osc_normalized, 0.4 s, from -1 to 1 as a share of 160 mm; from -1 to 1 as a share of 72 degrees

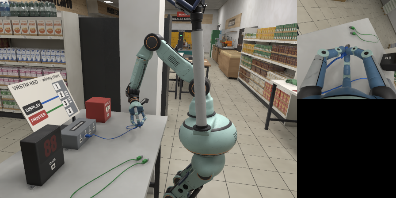R 257 219 108, -55 64 -53, 67 72 17, 6, tips 0 -13 146, 5 3 143, -11 8 146. Base. Camera -285 1218 599, 42 -86 -29, -90 -44 2

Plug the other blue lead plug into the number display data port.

[0.049, 0.519, 0.067, -0.036, 0.155, -0.294, 1.00, 0.000, 0.000, 0.000, 0.000, 0.000, 0.000, 0.000, 0.000, 0.000, 0.000, 0.000, 0.000]
